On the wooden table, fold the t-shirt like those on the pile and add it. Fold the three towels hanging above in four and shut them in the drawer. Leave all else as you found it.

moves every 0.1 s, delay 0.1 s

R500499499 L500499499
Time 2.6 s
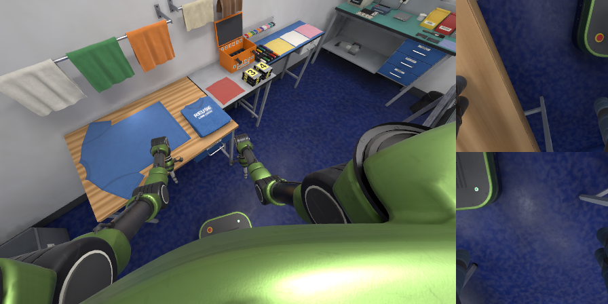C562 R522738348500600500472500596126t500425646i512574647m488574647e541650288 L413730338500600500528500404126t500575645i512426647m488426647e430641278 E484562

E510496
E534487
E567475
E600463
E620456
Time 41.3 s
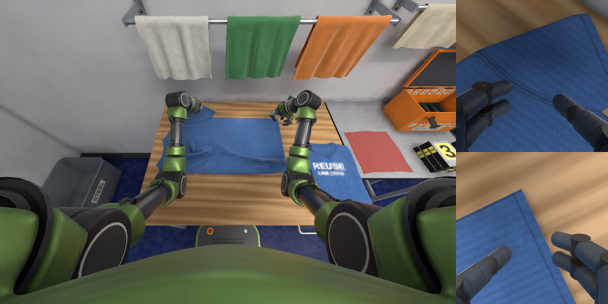C560 R570663396512595528594498467040t500471645i512528647m488528647e564640295 L446662406475589537586503551042t500530646i512471647m488471647e444640295 E500560

R500510515506482495500 L499509524508519508500
R500510516506482496500 L498510529508519507500
R500510516505482497500 L497510532508519506500
R500509515505482498500 L496510534508519506500
R500509514505482498500 L496509535508519505500
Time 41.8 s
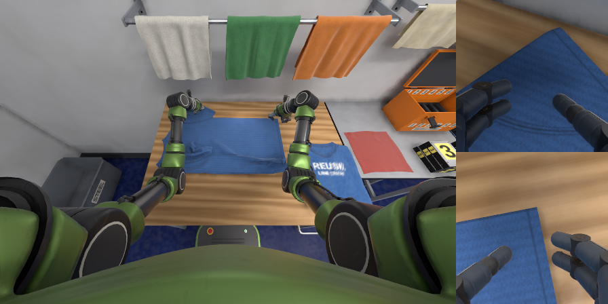C560 R570667403510592538599493490040t500471645i512528647m488528647e565638298 L446666417477582552595509529042t500530646i512471647m488471647e443638298 E500560

R501508512505482498500 L496509534508519505500
R500507511505481498500 L496508532508519505500
R501507510505482498500 L495508530508518505500
R500508510504487498500 L495510530506514504500
R501509511 L496511531
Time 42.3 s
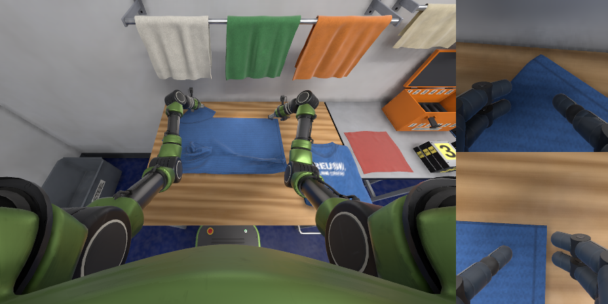C560 R570670408502589545599490514040t500471645i512528647m488528647e567635302 L445669431485575564599515505042t500530646i512471647m488471647e440632306 E500560

R500509509 L496511527
R501508507 L497510521
R500504504 L497507512
hold
R500500500
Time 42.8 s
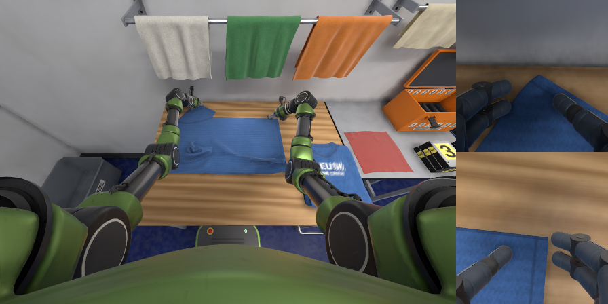C560 R571674411501589546598489517040t500471645i512528647m488528647e568633305 L443674440488574567599516501042t500530646i512471647m488471647e439623316 E500560

hold
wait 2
R500500499 L500500499
R499501499 L500501499
R499503499 L500502499
R498504500 L500504499
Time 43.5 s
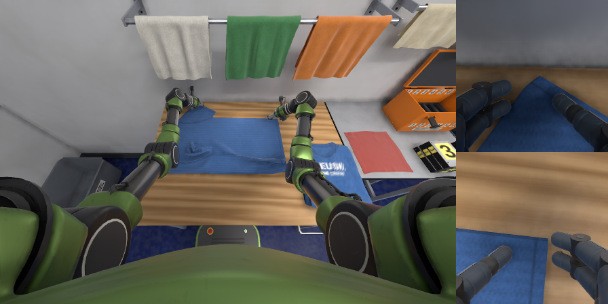C560 R571674412501589546598489517040t500471645i512528647m488528647e568633305 L443674440488574567599516501042t500530646i512471647m488471647e438622317 E500560

R498505500 L500504499500500499500
R498505500 L499505499
R498505500 L499505499
R498505500 L499505499
R498505500
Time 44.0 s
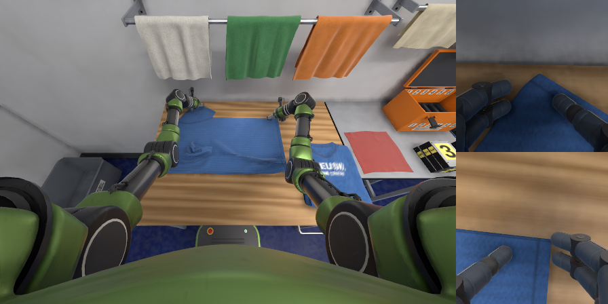C560 R570676412501589546598489517040t500471645i512528647m488528647e568633305 L443676440488574566599515501042t500530646i512471647m488471647e438621317 E500560

L500503499
R499502500500499499500
hold
hold
hold
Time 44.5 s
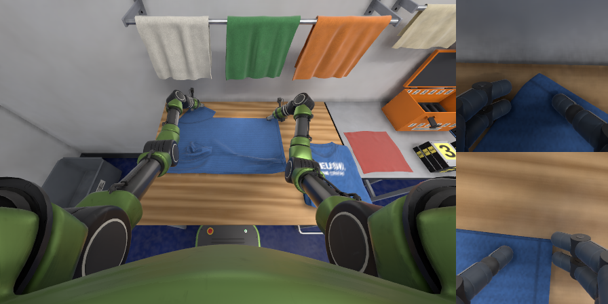C560 R570677413501589546598489518039t500472645i512528647m488528647e567632306 L443677441489573567599515501042t500530646i512471647m488471647e438620318 E500560

R499502499m500499500 L501502498500500501500t500498500i500503500m500503500
R498502499t500509498i500493498m500492498 L502502498500500502500t500493498i500505499m500506499
R497502499500501499500t500521493i500483495m500483495 L503502498t500482494i500514496m500514496
R497502499500501498500t500532486i500474491m500475491 L503502499500500503500t500471488i500523492m500523492
R497500498t500528486i500476491m500476491 L503500499500500503500t500469485i500525491m500526490
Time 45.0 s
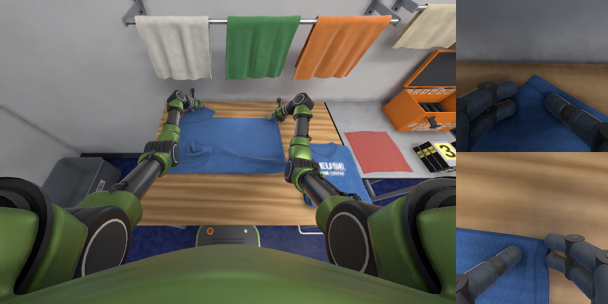C560 R569677413502589546598489518015t500485641i512517644m488517644e567632306 L444677441488573567599516501021t500518642i512480644m488479645e438621318 E500560

R497499498501500498500t500514494i500486496m500485496 L504500498500500503500t500479489i500519493m500521492
R497499498501500498500t500503502i500496501m500493500 L503499498500500503500t500493499i500509498m500510498
R496499498501500498500t500500503i500500502m500495500 L503499498500500503500t500498502i500505500m500506500
R496500498501500497500t500496504i500503503m500499501 L504499499500500503500t500503505i500500502m500501502
R496500499t500489506i500507504m500504502 L504500499500500503500t500511507i500493504m500494504
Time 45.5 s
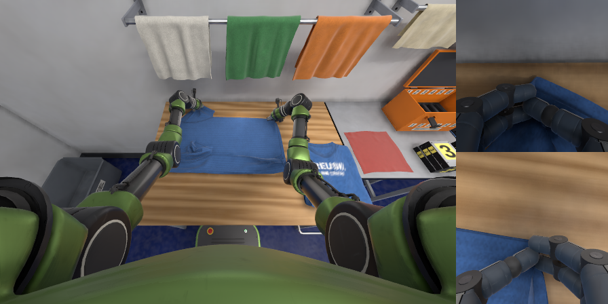C560 R568677412504588547597486518000t500498638i512506642m488508643e566633305 L445677441485573567598520501000t500500637i512495641m488495641e440621317 E500560

R497501499500500497500t500485507i500511504m500508503 L504500499500500503500t500517508i500489505m500489505
R497501499500500497500t500488506i500508503m500507503 L503500499500500503500t500514506i500491503
R496501499500500497500t500492504m500506503 L503500499t500507503i500495502m500491504
R496501498500500497500t500496502 Lm500495502
R496502498501500496500t500507498i500493498m500493498 L502500499500500501500t500492497i500507498m500506498
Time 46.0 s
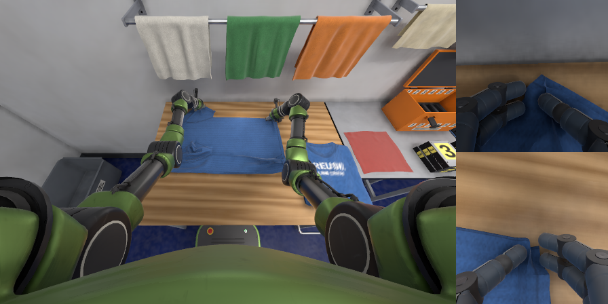C560 R567677412508588548597482518012t500486645i512515647m488515647e565634304 L446677441482572567597524501013t500515645i512485646m488485646e441621318 E500560

R496502498501500496500t500517492i500485494m500484494 L502500499t500482492i500516494m500516494
R496502499501500496500t500526485i500477490m500476489 L503500499t500473484i500524489m500525488
R496501499500500496500t500524484i500479489m500477488 L503500499t500476485i500521489m500524488
R497501499500500497500t500519488i500483492 L503500499t500482489i500517491m500518491
R496501499m500480490 L503500500t500485491i500515492
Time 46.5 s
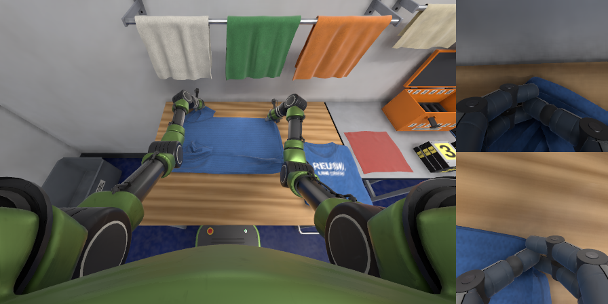C560 R566677412512587548596477517000t500499639i512502642m488507644e563635303 L447677441481572567597524501000t500499637i512498642m488497642e442621317 E500560

L503500500t500485491i500515492m500516492
R497501499t500519488i500485491m500479489 L503500500
Lm500516492
R498501499 Li500516492m500517491
Lt500484490
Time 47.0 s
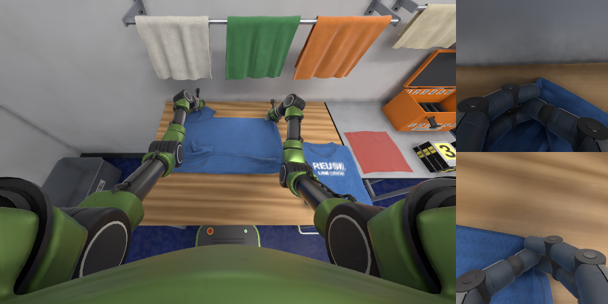C560 R565678412513586549595476517000t500500639i512501642m488507644e562635303 L448677441481572567597524501000t500498638i512499642m488498642e442621318 E500560

Rm500478489
Li500516491m500517491
Li500517491
Lt500483489m500518491
hold
Li500517490m500518490
Lt500508507i500498504m500498504
hold
R500500499 L500500498500500499500t500506506i500500503m500499503
R500498499500500501500 L499499498t500501503i500503500m500502501
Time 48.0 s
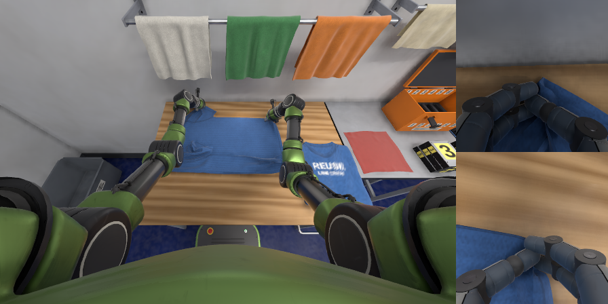C560 R565677412513586549595476517000t500499639i512501642m488507644e562635303 L448677442481572567597524501000t500501643i512497647m488498646e442621318 E500560

R500496498501500502500 L498495497501500498500
R500493497502499503500 L498492496501500497500t500494497i500510495m500508496
R501490496502499504500t500515491i500488494m500482491 L498489495502500497500t500482488i500520489m500519490
R501489496502499504500t500510495i500492497m500486494 L499486495502500497500t500479485i500523486m500522487
R501489495502500504500t500505499i500497499m500491497 L499485494502501497500t500485491i500518491m500517491
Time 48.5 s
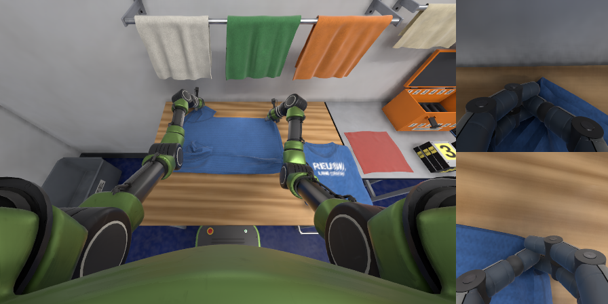C560 R565676411510586550596478518000t500499640i512501643m488507644e563636301 L448675440484572568598522501000t500499642i512500646m488499646e442623316 E500560

R501490496502500503500t500504499 L499485495502501497500t500483489i500519489m500518490
R501492496501500503500t500506498 L499488496501500497500t500480487i500521488m500520488
R501493497501500502500i500494498m500490496 L499491497501500498500t500477484i500523486m500522486
R500495498 L499494498501500498500t500507504i500495501m500496501
hold
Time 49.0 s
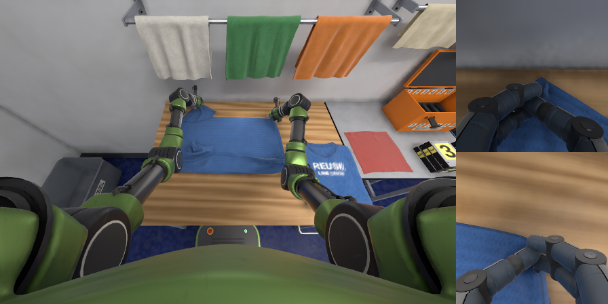C560 R565673410507586551597482517000t500498641i512503644m488507646e564637300 L448670439486571569598518501000t500498642i512501646m488501646e441625314 E500560

Rt500507497 Lt500506503
Ri500493497m500490495 Lt500506502m500498500
L500499498i500498500
Rm500489495 Lt500505502i500499500
R500499499 Lt500504501i500500499m500500499
Lt500505502i500499500m500499500
Lt500505502
Lt500504501i500499500m500499500
Lt500505501
hold
R500498499 L500498499
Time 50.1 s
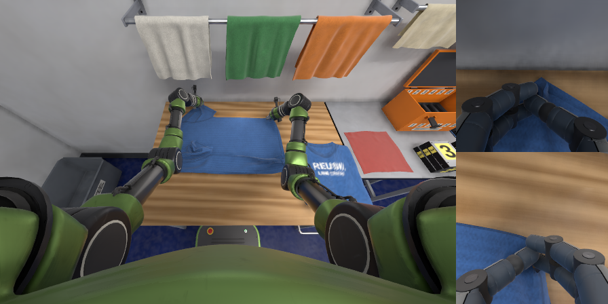C560 R565672410506585552597482517000t500498641i512503644m488507646e564637300 L448670439487571569599517501000t500501642i512497646m488497646e441626313 E500560

Re501504503 Li500498500e500503503
Re501509504 Le500509503
Re501514505 Le500515503
Re501517506 Le500518503
Re501517506 Lt500505502i500497501m500498501e500518503
R500500499e501515506 L500499499e500516504
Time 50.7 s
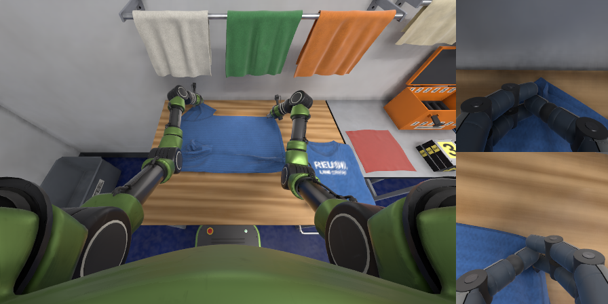C560 R565668410506585552597482517000t500498641i512503644m488507646e564636301 L448665439487571569599517501000t500501642i512497646m488497646e441626313 E500560

Re501511505 Le500512503
hold
Lt500505501m500497500
Lt500506501i500497501
Lm500497501
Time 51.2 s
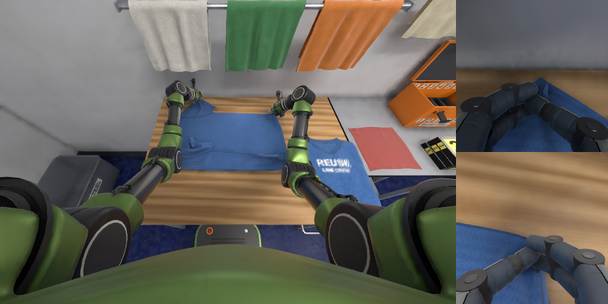C560 R565662410506585552597482517000t500498641i512503644m488507646e564635302 L448660439487571569599517501000t500501641i512497646m488497646e441625313 E500560

hold
hold
R499499499 L500499498499497500500t500500501m500501500
L500499497497494499500t500501501i500498500m500499500
L501499496495490498500t500505502i500495500m500495500
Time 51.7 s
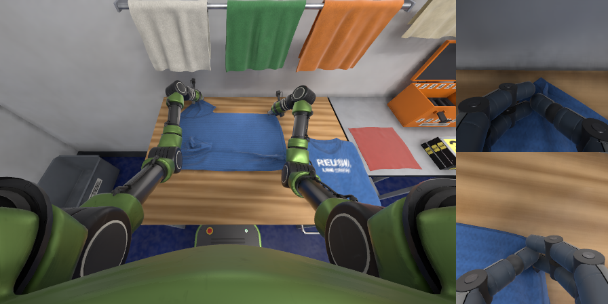C560 R565662410506585552597482517000t500498641i512503644m488507646e564635302 L448660439487571569599517501000t500507642i512494647m488494647e441625314 E500560

L501499495494487498500t500509502i500492500m500491500
L501499495493485497500t500510502i500491501m500490501
L502500495492483497500t500506501m500494500
L502500495492483497500t500505500i500494500m500494500
L502501496492483497500t500504500i500495500m500495500
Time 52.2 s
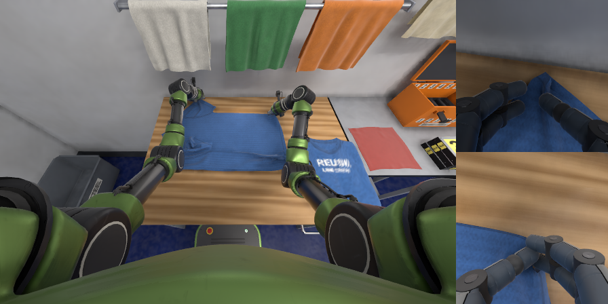C560 R565662410506585552597482517000t500498641i512503644m488507646e564635302 L448660437478577560598515516014t500516645i512485647m488485647e443624315 E500560

L502501496492483497500t500505500i500495500m500495500
L503501497492483497500t500504501i500496500m500496500
L503501498492482496500t500504501i500496500m500496500
L502501499492482496500t500504500i500496499m500496499
L502500500493481494500t500504500i500496500m500496500
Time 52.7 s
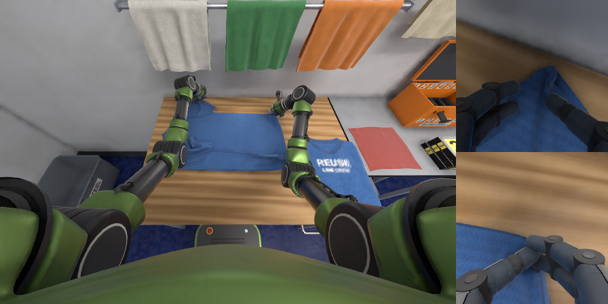C560 R565662410506585552597482517000t500498641i512503644m488507646e564635302 L449661436470584545592514536027t500522646i512479647m488479647e446620318 E500560

L502501499493481493500i500497500m500497500
L502502499494481492500t500504500i500496500m500496500
L502503499495481492500t500504500i500496500m500496500
L502503500495481492500t500505500i500495500m500495500
L503503500495480492500
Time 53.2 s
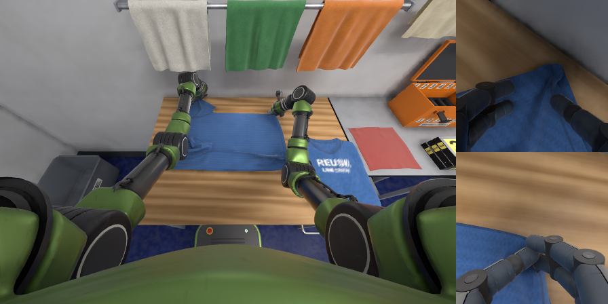C560 R565662410506585552597482517000t500498641i512503644m488507646e564635302 L449662436468590529581510557038t500528646i512473647m488473647e448614323 E500560

L503503500495480492500t500504500i500495500m500495500
L503503500495481492500t500503500
L502503499496483493500t500503500i500496500m500496500
L501502499497487494500
L501501499498492496500
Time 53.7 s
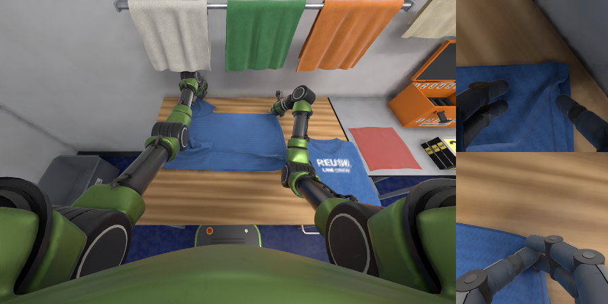C560 R565662410506585552597482517000t500498641i512503644m488507646e564635302 L451664436472595515565507576049t500533646i512467647m488467647e449606328 E500560

Lt500501500
hold
L499499498500499500500
hold
hold
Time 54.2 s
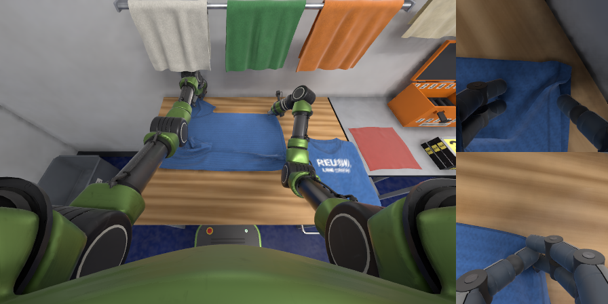C560 R565662410506585552597482517000t500498641i512503644m488507646e564635302 L451665436474596511560506580052t500535646i512466647m488466647e449603329 E500560

hold
L500498498
R500499499
L500498497
L500498497
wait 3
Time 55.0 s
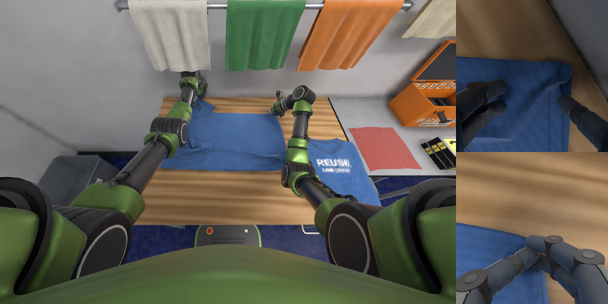C560 R565662410506585552597482517000t500498641i512503644m488507646e564635302 L451664436474596511559506580052t500535646i512466647m488466647e449603329 E500560

L499500498
L499501498
L499503498
L500504498
L500505498
L500505498
